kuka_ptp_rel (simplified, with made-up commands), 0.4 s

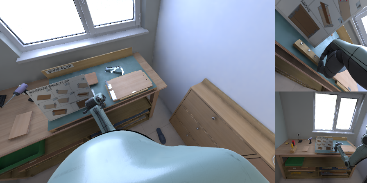R joints -10 10 99 -19 -75 5, 640 40 63, 0 -26 -97, 100 0 0, 0, tips 22 44 129, 25 66 131, 8 53 80, -13 50 71. Torso joints 752. Base. Head -26 54. Camera 96 -32 863, 53 -26 -80, -44 -90 0

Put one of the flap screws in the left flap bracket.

PTP_REL {A1 0.00, A2 0.43, A3 1.77, A4 0.18, A5 -2.08, A6 -0.73}
